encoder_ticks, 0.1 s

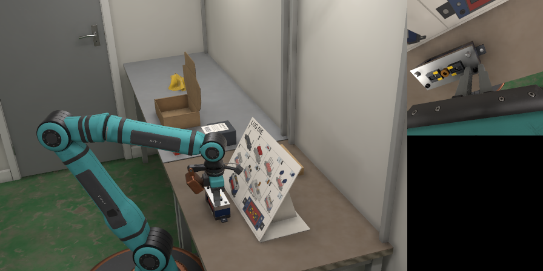R joints 6 -33 134 0 79 166, 321 -30 76, 0 0 -100, 13 -99 0, 14. Base. Camera 360 -1512 1108, -4 89 -46, 100 1 -6
2121,1674,3576,2047,2943,3935,14,0,0,2048

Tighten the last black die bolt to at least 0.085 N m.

2121,1672,3568,2047,2952,3702,14,0,0,2048
